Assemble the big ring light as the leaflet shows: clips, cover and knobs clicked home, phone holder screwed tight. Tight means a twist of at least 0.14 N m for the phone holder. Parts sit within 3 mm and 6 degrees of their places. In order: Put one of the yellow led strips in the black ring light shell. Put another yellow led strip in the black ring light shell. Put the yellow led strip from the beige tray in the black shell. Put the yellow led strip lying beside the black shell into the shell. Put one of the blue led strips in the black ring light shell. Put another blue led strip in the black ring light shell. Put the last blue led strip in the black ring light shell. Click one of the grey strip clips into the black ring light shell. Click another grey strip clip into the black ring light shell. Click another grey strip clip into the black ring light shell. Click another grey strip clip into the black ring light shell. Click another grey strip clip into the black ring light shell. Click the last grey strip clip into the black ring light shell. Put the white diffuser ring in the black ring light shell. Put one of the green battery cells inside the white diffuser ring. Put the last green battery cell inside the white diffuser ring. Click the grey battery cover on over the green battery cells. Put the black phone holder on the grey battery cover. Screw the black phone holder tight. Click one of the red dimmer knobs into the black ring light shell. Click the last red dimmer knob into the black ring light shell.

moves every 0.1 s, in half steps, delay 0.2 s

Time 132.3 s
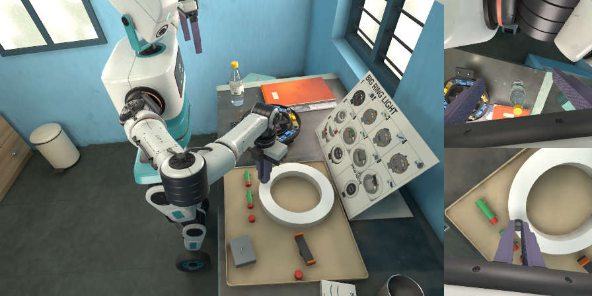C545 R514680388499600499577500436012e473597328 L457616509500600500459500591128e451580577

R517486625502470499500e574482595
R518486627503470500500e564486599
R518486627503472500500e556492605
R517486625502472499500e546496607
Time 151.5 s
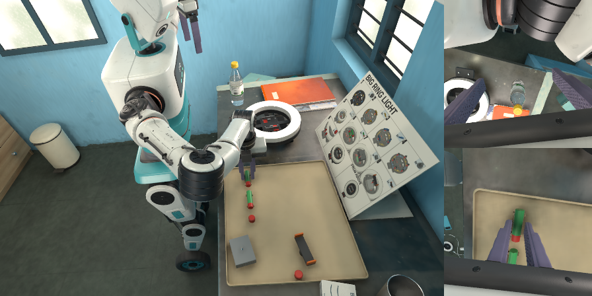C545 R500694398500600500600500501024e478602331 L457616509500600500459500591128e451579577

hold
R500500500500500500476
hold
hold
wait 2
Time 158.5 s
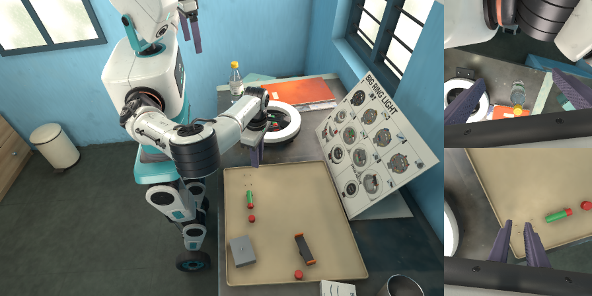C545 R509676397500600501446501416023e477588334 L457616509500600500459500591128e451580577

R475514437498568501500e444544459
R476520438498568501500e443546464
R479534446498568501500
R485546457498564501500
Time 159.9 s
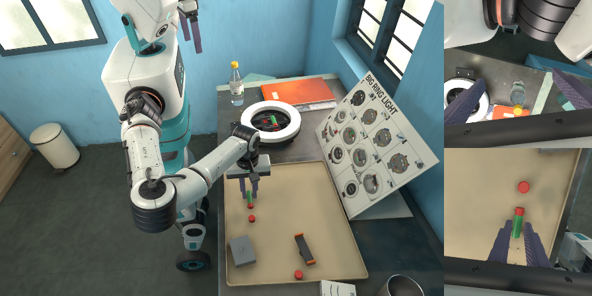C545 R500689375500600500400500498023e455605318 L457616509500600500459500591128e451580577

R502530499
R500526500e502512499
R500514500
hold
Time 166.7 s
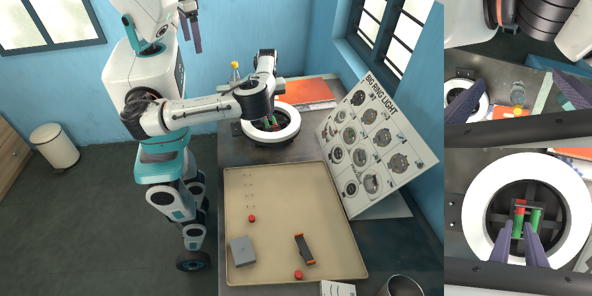C545 R525678458500600500600500509021e507601386 L457616509500600500459500591128e451580577

R469496383498538501500
R466506375500540500510
R465508370501542502500
R465510370500544503508e434502385
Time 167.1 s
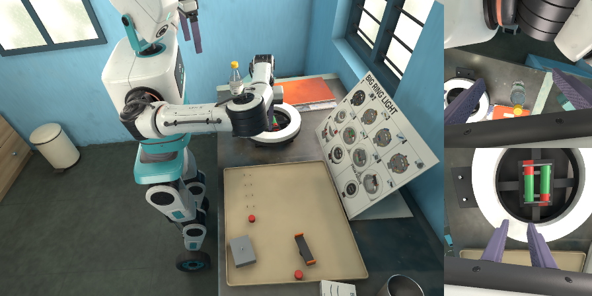C545 R519674437501600500599499487043e503597368 L457616509500600500459500591128e451580577

R465510370497544502500
R465510370497542502509
R466510368498542501500
R466508368498544501508
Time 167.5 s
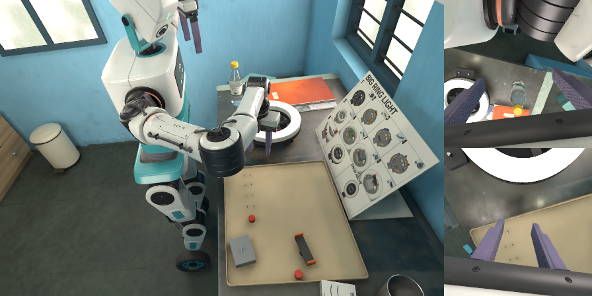C545 R512676409501600500590500456060e488598342 L457616509500600500459500591128e451580577

R464508369498544501500
R465510370498542501508
R466510368498542501500
R466510368497544502508
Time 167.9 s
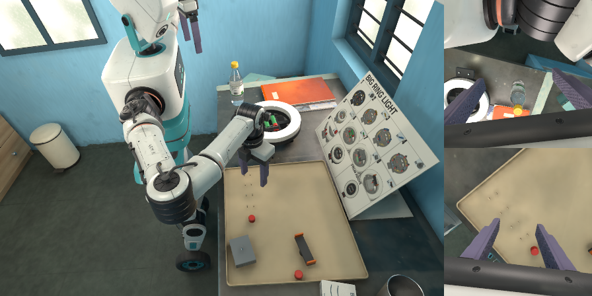C545 R504678381501600501570500429077e463604321 L457616509500600500459500591128e451580577

R466510368497544502500
R465510370498542501500e393536497
R468514378498538501500e412536503
R471518393498534501500e434526507
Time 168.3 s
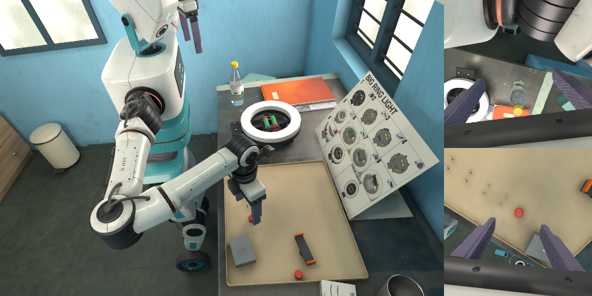C545 R497680352500600501544500410085e435612314 L457616509500600500459500591128e451580577

R479522422498524501500
R488524452498512501504
R495516479
R500504493
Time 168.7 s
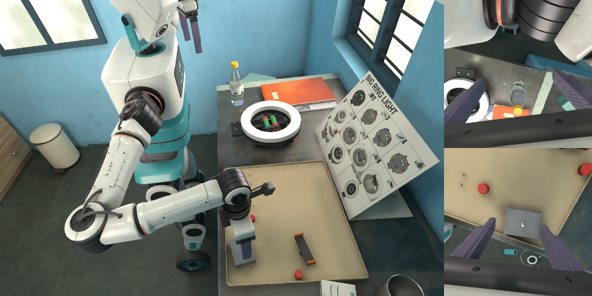C545 R492684333500600501524501403085e419618315 L457616509500600500459500591128e451580577

hold
R500500500497502500497
hold
R500500500500500500500
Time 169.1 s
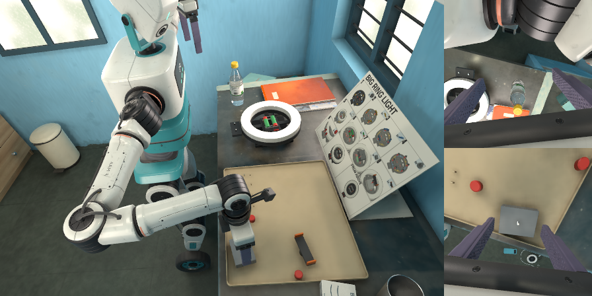C545 R492685331500600500523500403089e418618315 L457616509500600500459500591128e451580577

hold
hold
hold
R500520500
R500540500500498500500
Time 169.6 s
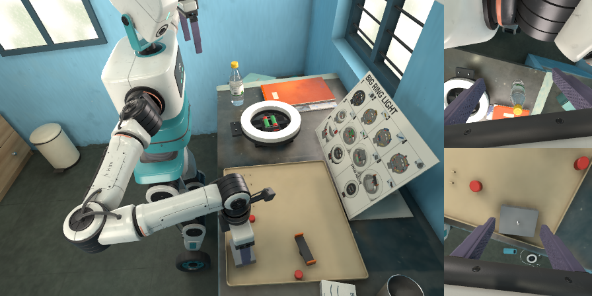C545 R492685331500600500522500403086e418618315 L457616509500600500459500591128e451580577

R499544498
R500536500
R500520500
hold
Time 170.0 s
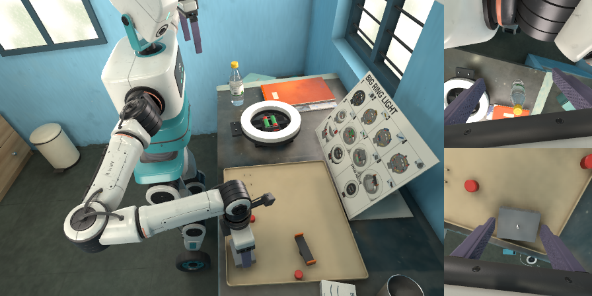C545 R492692331500600500523500403086e419618315 L457616509500600500459500591128e451580577

hold
R500500500500500500460
R500500500500500500460
R500500500500500500460
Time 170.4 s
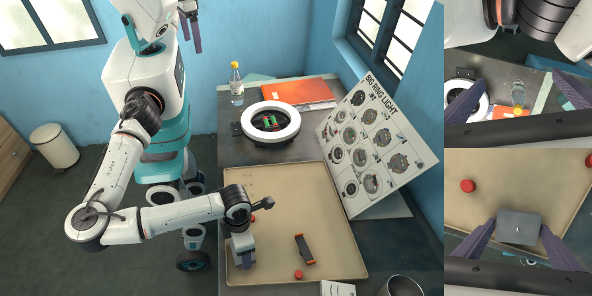C545 R492694331500600500523500403086e419617315 L457616509500600500459500591128e451580577

R500500500500500500490
R500500500500500500490
R500500500500500500490
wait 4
R503482508
R506466523
R516464555500502500500
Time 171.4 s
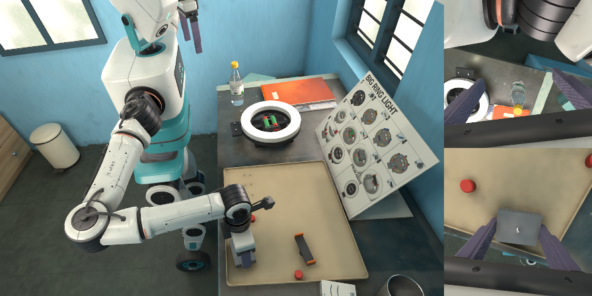C545 R492694331500600500523500403077e419617315 L457616509500600500459500591128e451580577

R526468586
R533472609501502502500
R535474620501504502500
R535476620502504499500
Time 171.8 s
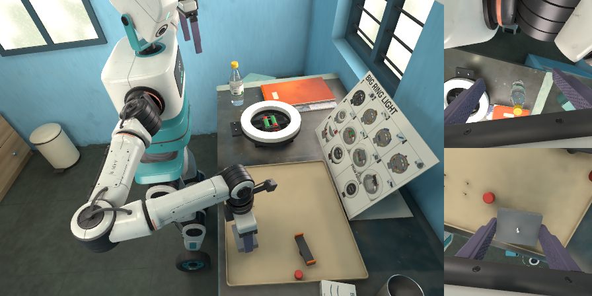C545 R495687342500600499522499403077e426615314 L457616509500600500459500591128e451580577

R535476620502504499500
R535474622e618456532
R536474621503504500500
R538474620502504499500
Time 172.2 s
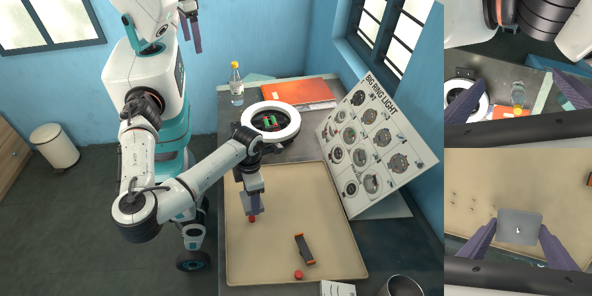C545 R502682368500600499519499402077e449609316 L457616509500600500459500591128e451580577

R536476621502504499500
R535476622502504499500
R536474621503504500500e590464591
R536474621
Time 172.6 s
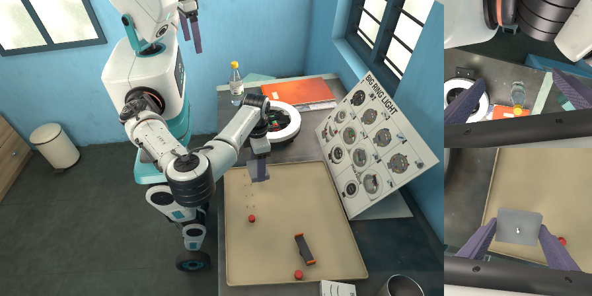C545 R510676395500600499517499401077e476600330 L457616509500600500459500591128e451580577

R535474620502504499500
R535476620
R538476620502504499500
R538476620502504499500
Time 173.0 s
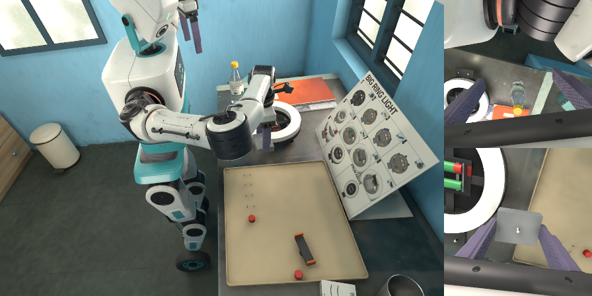C545 R517671422499600499514499401077e494593352 L457616509500600500459500591128e451580577

R536484617
R532510602502502496500
R526536579502504496500
R518544546
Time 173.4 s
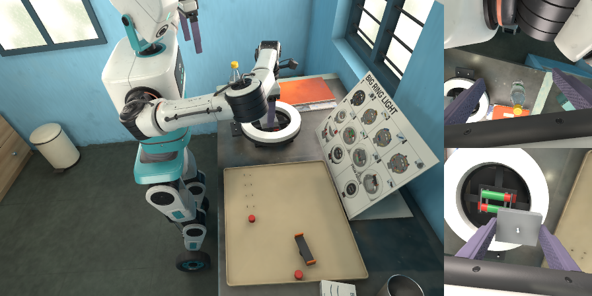C545 R525666448499600499512499401077e504592377 L457616509500600500459500591128e451580577

R510540518
R506524501
hold
hold
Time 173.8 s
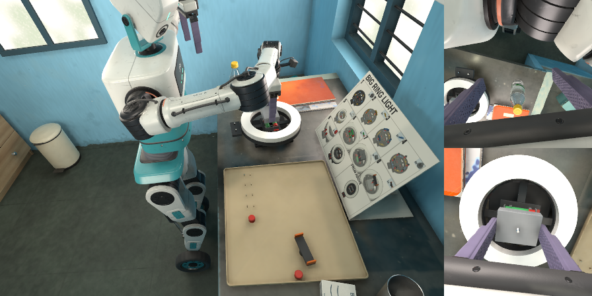C545 R528674460500600500510500400077e506597389 L457616509500600500459500591128e451580577

hold
hold
hold
R502500499
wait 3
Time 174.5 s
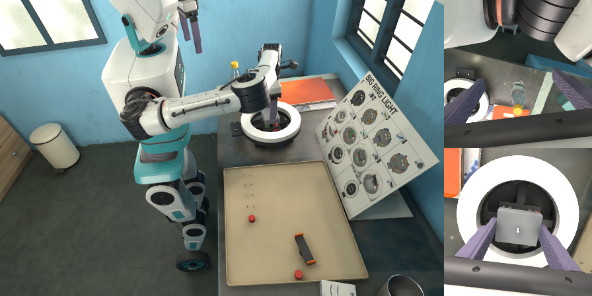C545 R529675460500600500510500400077e506597389 L457616509500600500459500591128e451580577

R500510500
R500520500
R500528500e502506506
R500530500
R500528500500500500500
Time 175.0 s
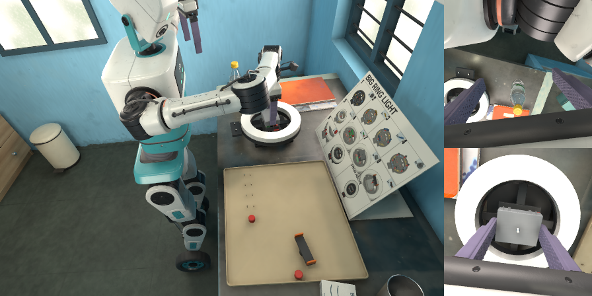C545 R529677460500600500510500400077e506598389 L457616509500600500459500591128e451580577

R500528500
R500516500
hold
hold
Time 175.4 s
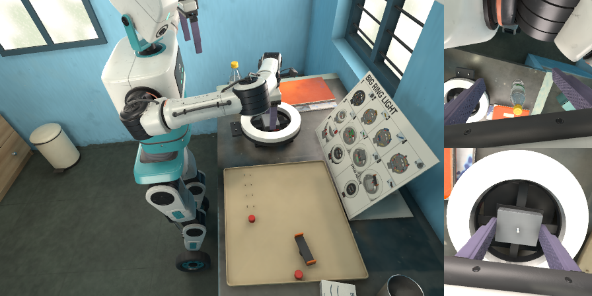C545 R529683460500600500510500400077e507600390 L457616509500600500459500591128e451580577

R500502500
R500496500
hold
hold
hold
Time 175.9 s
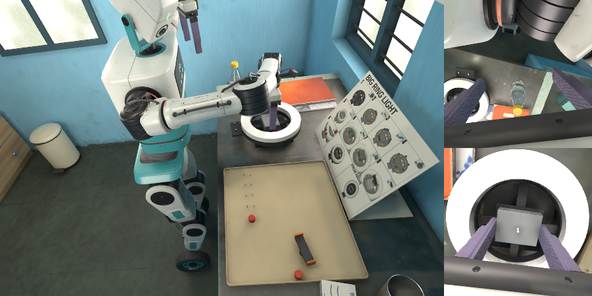C545 R529683460500600500510500400077e507600390 L457616509500600500459500591128e451580577

R500496500500500500514
R500496500500500500508
hold
hold
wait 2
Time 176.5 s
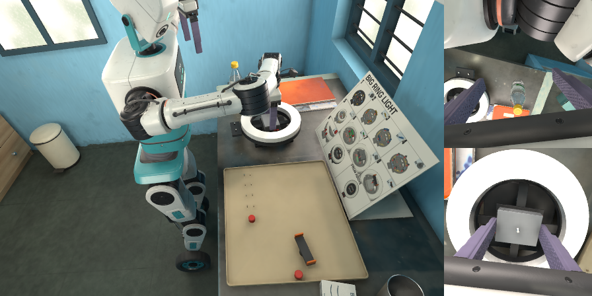C545 R529683460500600500510500400089e507600390 L457616509500600500459500591128e451580577

hold
hold
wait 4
R500482500
R500462500
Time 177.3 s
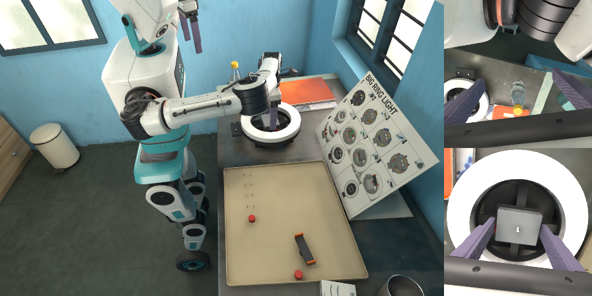C545 R529683460500600500510500400085e507600390 L457616509500600500459500591128e451580577

R500454493
R501456477500498500495
R503470442500482500500
R504486404500466500489
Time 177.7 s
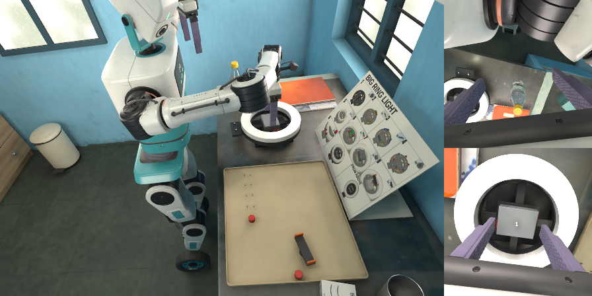C545 R528675459500600500510500401085e506597389 L457616509500600500459500591128e451580577

R507502381501458502500
R508510372500452503493
R507514371498450501500
R507514371497452500493
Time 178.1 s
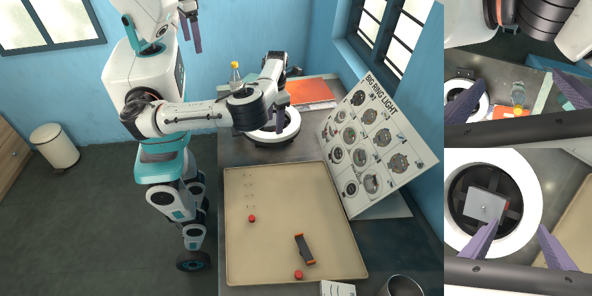C545 R530673437500600501536501407067e503595371 L457616509500600500459500591128e451580577

R506514369498452501500e447510407
R506514369498450501493e442512414
R507514371500450500500e438514422
R507516371498450501494
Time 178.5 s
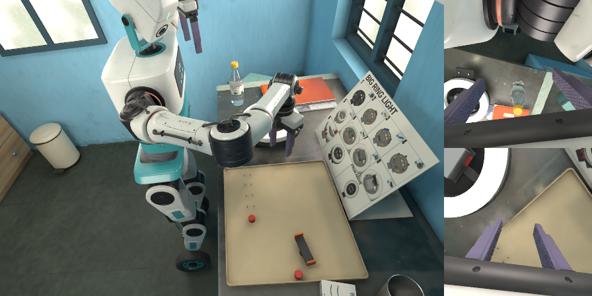C545 R532676408500600500567500426053e493599348 L457616509500600500459500591128e451580577

R507514371497452500500
R506514369497452500493
R506514369498450501500
R507514371500450500493
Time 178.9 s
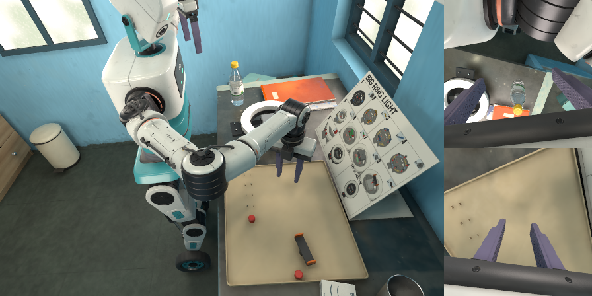C545 R533679380500600500590500456040e479602332 L457616509500600500459500591128e451580577

R509512369499450498500
R508512372497450500500e461508479
R505512382498454501500e474504487
R505512396498460501500e483500493
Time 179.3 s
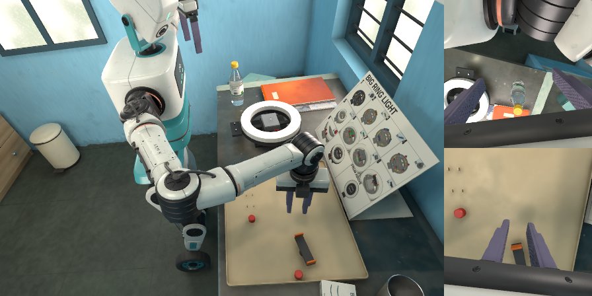C545 R535682351500600500600500492033e467607323 L457616509500600500459500591128e451580577

R505508423499470498500
R503504449499480498500
R502502474497490500500
hold
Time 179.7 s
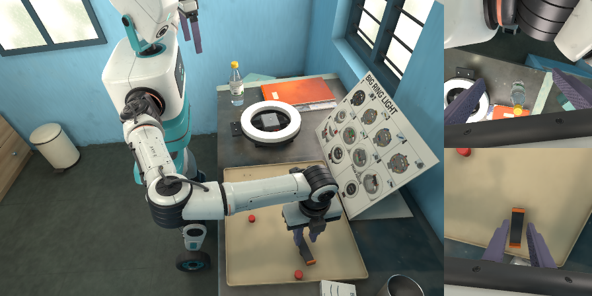C545 R536684331500600501598500518033e462607321 L457616509500600500459500591128e451580577

hold
hold
hold
hold
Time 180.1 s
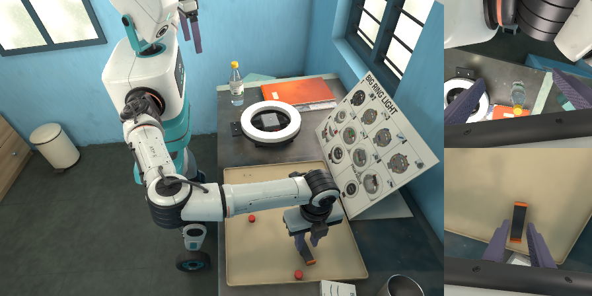C545 R536684329500600500598500521033e462607321 L457616509500600500459500591128e451580577

R502520499
R502538499
R499542498
R500534500
R500520500
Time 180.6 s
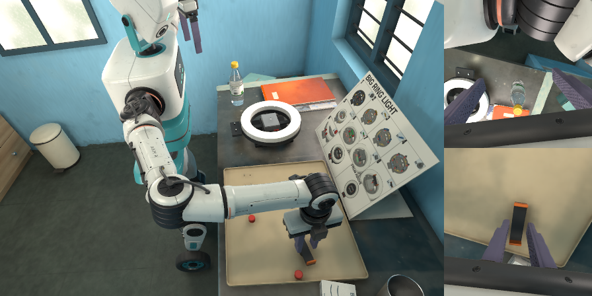C545 R536688329500600500598500521033e463608321 L457616509500600500459500591128e451580577

hold
hold
R499500498500500500467
hold
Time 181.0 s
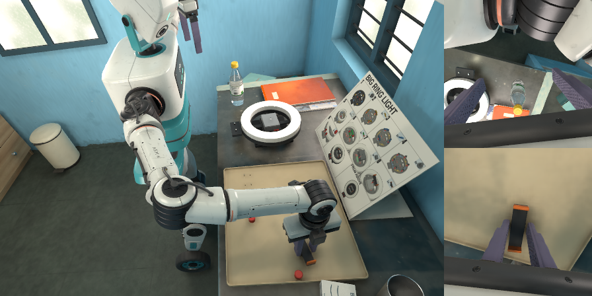C545 R536693329500600500598500521033e463610321 L457616509500600500459500591128e451580577

hold
hold
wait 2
R500480503
R500458510
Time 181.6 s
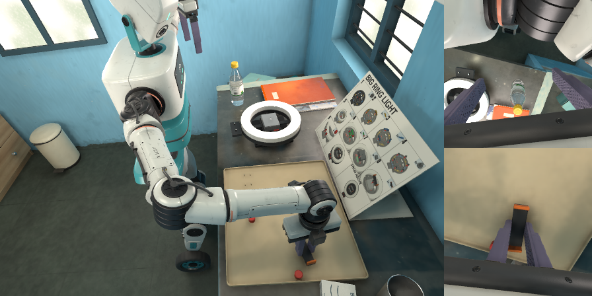C545 R536693328500600500598500521025e463610321 L457616509500600500459500591128e451580577

R499444537
R498444567500502500500
R496458596501504502500
R496474616501506502500
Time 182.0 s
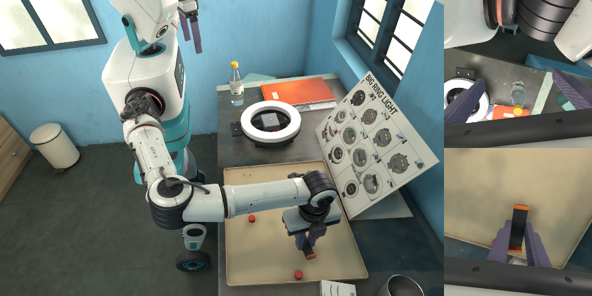C545 R536686332500600500598500521025e462608321 L457616509500600500459500591128e451580577

R494482624501506502500e535486519
R494484624503506500500e542482525
R494486624502506499500e544484528
R493486622502506499500e554484538
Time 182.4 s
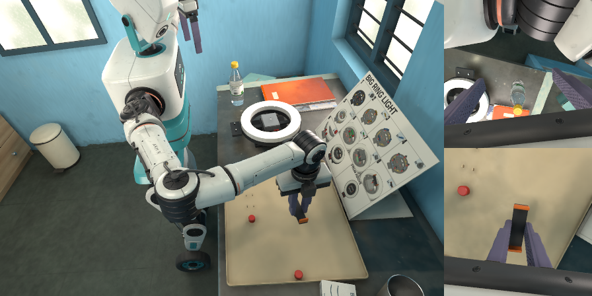C545 R535679356500600499599500517025e467605324 L457616509500600500459500591128e451580577

R494486624501506502500e558484545
R494486624e562486554
R494486624502504499500e557480557
R493484622502506499500
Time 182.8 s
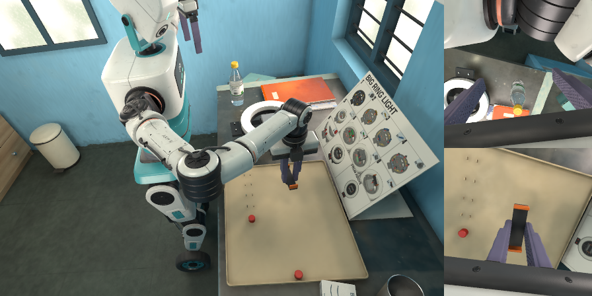C545 R533675383500600499599500512025e479601332 L457616509500600500459500591128e451580577

R493484622503506500500
R494486624503506500500
R496486623502506499500
R495484621500506500500
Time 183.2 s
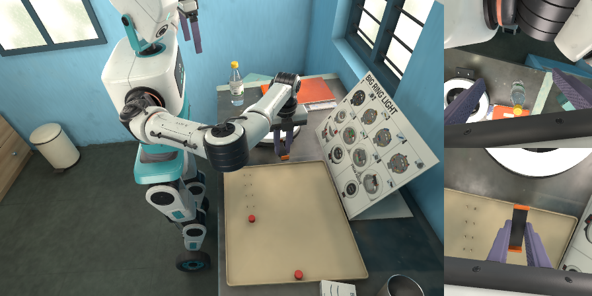C545 R532672410500600499600500509025e492598347 L457616509500600500459500591128e451580577

R493484622e537486598
R495488621502504499500e530486601
R495492611502506499500
R496496596502504499500
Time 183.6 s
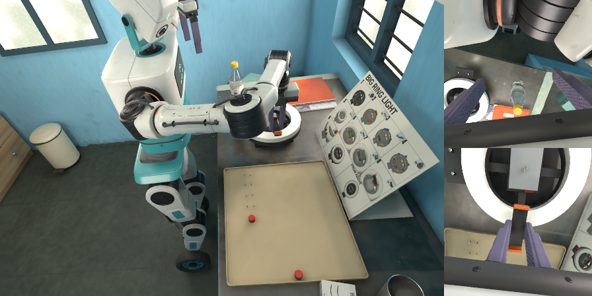C545 R530669437499600499600501505025e502595368 L457616509500600500459500591128e451580577

R498506567
R499514540502502499500
R500512517
hold
